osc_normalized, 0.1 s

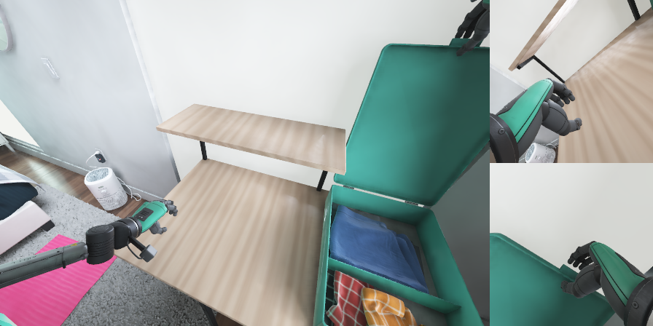R 711 -478 617, 55 -17 -82, 78 -24 58, 40, tips 15 19 125, 21 74 125, 4 75 126, -13 74 122, -28 77 110. L 431 302 135, 37 -2 -93, -90 26 -36, 40, tips 15 -19 124, 21 -74 125, 4 -75 125, -13 -74 122, -28 -77 109. Base. Head 6 37. Camera 98 9 675, 77 8 -63, 11 -99 0

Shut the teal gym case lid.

[-0.005, 0.005, -0.015, 0.000, 0.000, 0.000, 0.17, 0.000, 0.000, 0.000, 0.000, 0.000, 0.000, 0.000, 0.000, 0.000, 0.000, 0.000, 0.000, 0.000, 0.000, 0.000, 0.000, 0.000, 0.000, 0.000, 0.000, 0.000, 0.14, 0.000, 0.000, 0.000, 0.000, 0.000, 0.000, 0.000, 0.000, 0.000, 0.000, 0.000, 0.000, 0.000, 0.000, 0.000, 0.000, 0.000, 0.000, 0.000, 0.000]
